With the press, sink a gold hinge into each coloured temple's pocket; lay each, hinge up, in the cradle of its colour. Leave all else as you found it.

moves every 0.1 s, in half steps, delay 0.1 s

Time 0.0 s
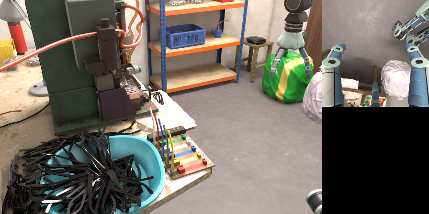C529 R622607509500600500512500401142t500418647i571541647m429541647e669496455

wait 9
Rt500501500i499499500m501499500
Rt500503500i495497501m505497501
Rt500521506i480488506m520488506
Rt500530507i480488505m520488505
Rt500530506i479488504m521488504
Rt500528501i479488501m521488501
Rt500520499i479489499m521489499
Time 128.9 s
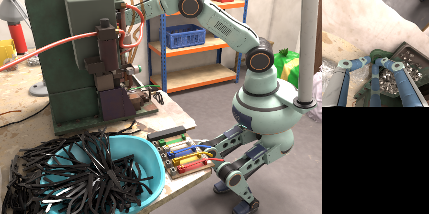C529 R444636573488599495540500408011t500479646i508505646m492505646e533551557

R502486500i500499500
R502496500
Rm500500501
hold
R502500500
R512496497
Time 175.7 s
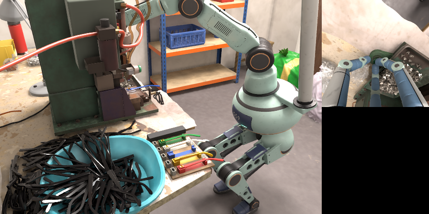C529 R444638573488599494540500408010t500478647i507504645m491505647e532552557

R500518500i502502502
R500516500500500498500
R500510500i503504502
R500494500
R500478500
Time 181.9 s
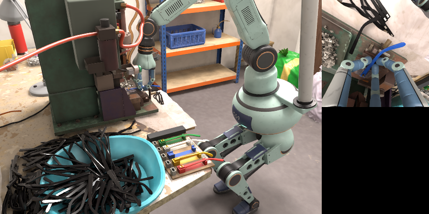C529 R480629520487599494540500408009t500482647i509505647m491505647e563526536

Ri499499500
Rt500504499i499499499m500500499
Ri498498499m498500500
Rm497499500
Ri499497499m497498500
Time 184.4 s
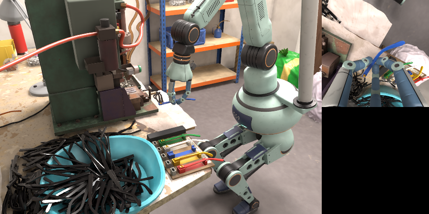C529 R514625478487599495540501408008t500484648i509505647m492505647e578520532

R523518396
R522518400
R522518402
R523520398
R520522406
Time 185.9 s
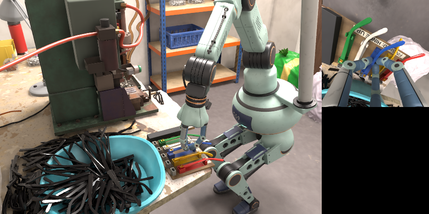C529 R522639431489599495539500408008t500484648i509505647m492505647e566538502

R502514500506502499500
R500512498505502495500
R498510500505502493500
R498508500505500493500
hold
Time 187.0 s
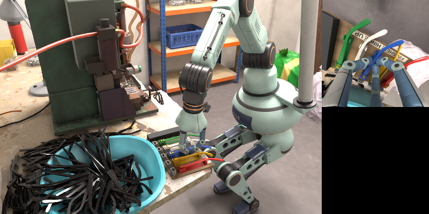C529 R522643431494600501538504407008t500483648i509505647m492505647e564542498

Rt500498500i500501500
Rt500498500i500499500
Rt500498500i500499500m500499500
Rt500497500m502499500
Rt500497500m502500500
Rm503501500
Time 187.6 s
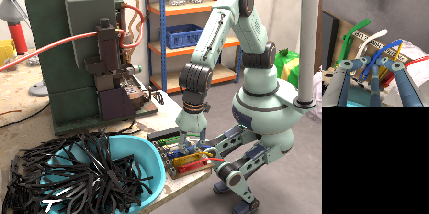C529 R522643431494600501538504408012t500479647i509505647m490505647e564542498

hold
Rm501500500
Rt500501500m499499500
Rt500502500
R500500498
R499496496
R498486498
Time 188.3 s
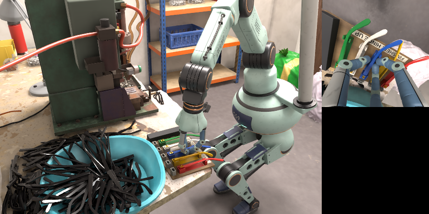C529 R522643431494600501538504408011t500478647i509505647m492505647e564542498

R500478496t500500499
R505476489
R509480477498500502500
R517490460496498503500
R523496446493498505500t500501500
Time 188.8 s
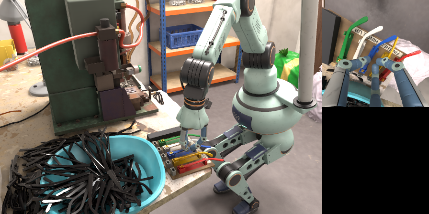C529 R523638428493600501538503408011t500478646i509505647m492505647e565542498

R525502441493498505500
R525504445493498505500
R517508464
R508508483
R503506494
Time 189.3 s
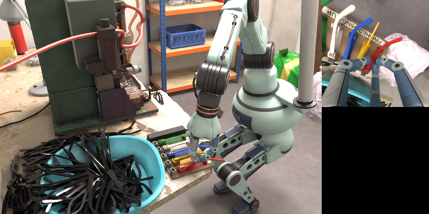C529 R529638414489599496539501408010t500479646i509505647m492505647e568546491

R500502498
hold
hold
R500508502
R501514504498498502500
R501516504
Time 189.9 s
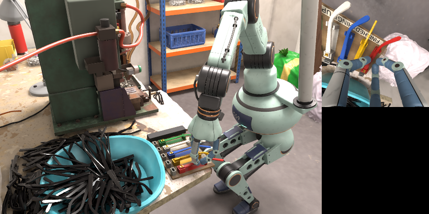C529 R529640413489599496539500408010t500479646i509505647m492505647e568546491

R500514502
R500510502
R502504502
hold
hold
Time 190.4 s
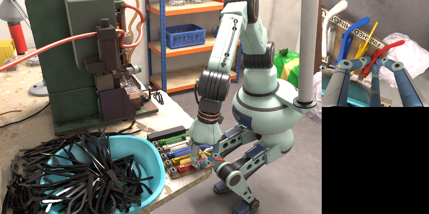C529 R529643414488599495540500408011t500479646i509505647m492505647e568546491

hold
Rt500503500
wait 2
Rt500503500
hold
Rt500503500
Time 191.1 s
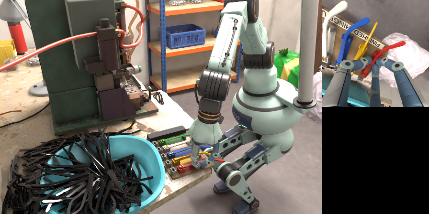C529 R529643414488599495540500408009t500482647i509505647m492505647e568546491

Rm499500500
Rt500503500i500499500
Ri500498500m499499500
Ri500498499
Rt500504499i500497499m499498499
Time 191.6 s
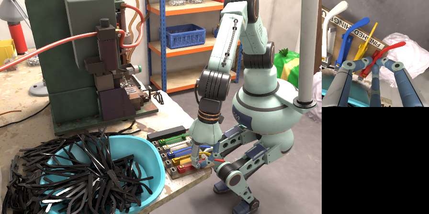C529 R529643414488599495540500408009t500484648i509506647m491506647e568546491

hold
hold
R500496500
R502490500
R505478505
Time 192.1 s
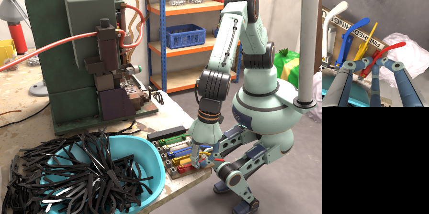C529 R529643414488599495540500408008t500484648i509505647m490506646e568546491

R508470513
R504466535
R497468558
R486474581
R476480596
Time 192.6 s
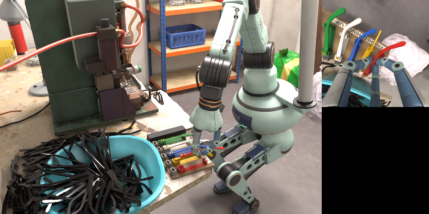C529 R530635421488599494540500408008t500484648i509505647m490506646e569539498

R471482601
R471482601
R471484601
R471484603
R473482602
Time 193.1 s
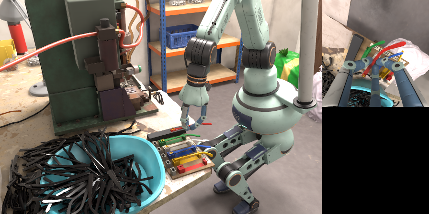C529 R523630449488599494540499408008t500484648i509505647m490506646e572527517

R473482603
R471484605502500502500
R469484603
R465486603
R462492598
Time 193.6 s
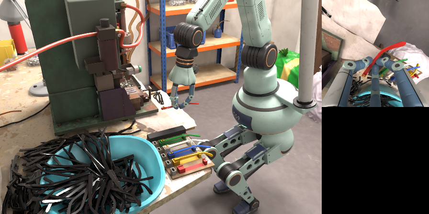C529 R515626477488599494540499409008t500484648i509505647m490506646e578520532

R458496600
R456498599
R454498599
R454498597
R451498587
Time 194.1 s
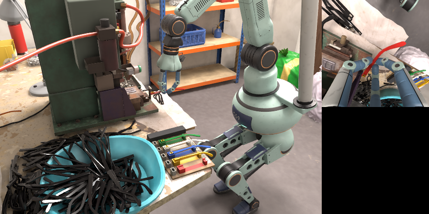C529 R504624504488599493540499409008t500484648i509505647m490506646e580518537

R446500578
R443502555
R439502535
R444506515
R456510501
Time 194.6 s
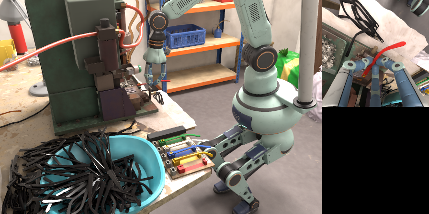C529 R489624522488599494540499409008t500484648i509505647m490506646e572521538

R470510494
R483506494
hold
hold
hold
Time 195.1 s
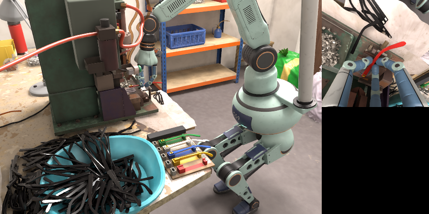C529 R482626521488599494540500408008t500484648i509505647m490506646e566524537

R496506498504504502500
R493512493506506503500
R493514491506504503500
R493512493506502503500
R494510497
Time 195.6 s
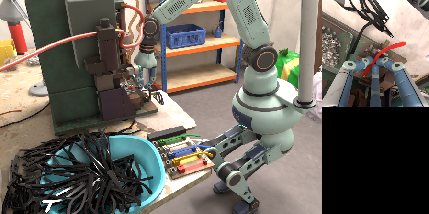C529 R481628520486599498538503407008t500484648i509505647m490506646e565525536

R496508500500502500500
hold
hold
R500504500
hold
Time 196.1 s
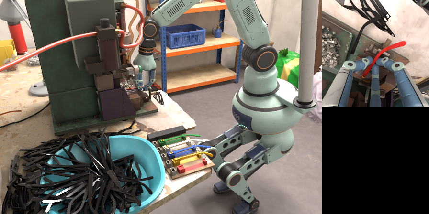C529 R480629520485599499537505407008t500484648i509505646m491505646e564526535

Rt500498499i500500501m502499500
Rm501499500
hold
Rt500498499i500500499
Rt500498499
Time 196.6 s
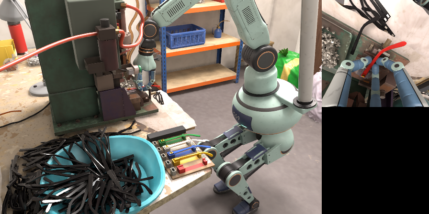C529 R480630520485599499537505407009t500482647i509505647m492505646e563526535

Rt500498500
Rt500496501
hold
hold
hold
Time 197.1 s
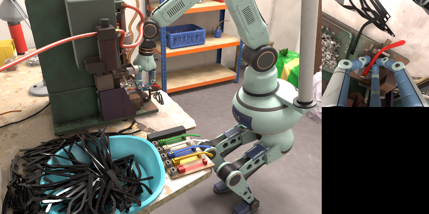C529 R480630520485599499537505407012t500477647i509505646m492504646e563526535

R500498498
R500494498
R504486500t500501500
R510480503
R524478515t500502499
R533480530
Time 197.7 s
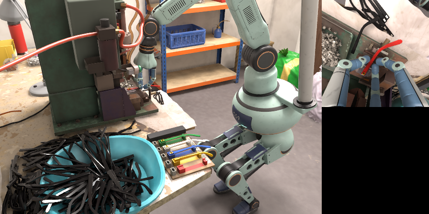C529 R481627520485599499537505407012t500477648i509505646m492504646e565525536

R519488555498498498500
R499496574496496498500
R481504588495496495500
R470506593495498495500
R456506593
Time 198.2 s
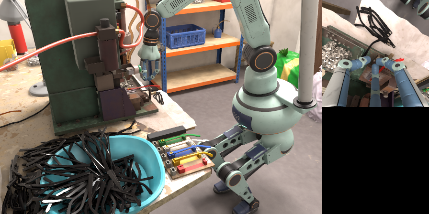C529 R483624536487599496539501408011t500479647i509505646m492504646e569523540

R449506590500498500500
R443506590
R441506585
R436510577
R432514562
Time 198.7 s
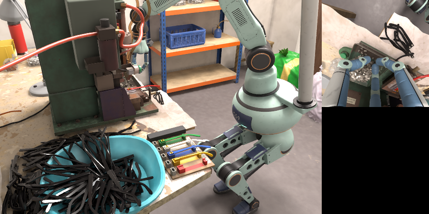C529 R469626560488599494540499408011t500479647i509505646m492504646e555530548

R422518547
R419522532
R427526523
R438530516
R461532507
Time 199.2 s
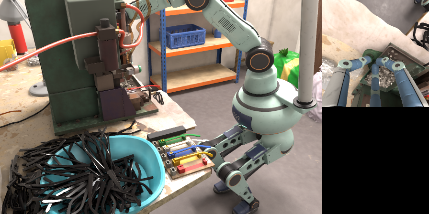C529 R449631572489599494540499408011t500479647i509505646m492504646e537545556

R482532500
R494526497
R498522498
R500520500i499500500
R500518500i499499500
